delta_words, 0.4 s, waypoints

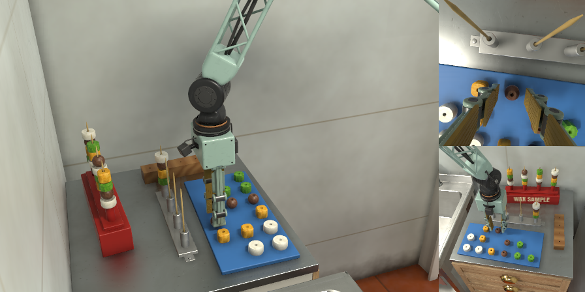R -32 735 1027, 0 100 0, -28 0 96, 52. Camera 1689, -1 47 88, 100 3 0

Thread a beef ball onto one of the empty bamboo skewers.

R left 1 down 20 tipaway 0
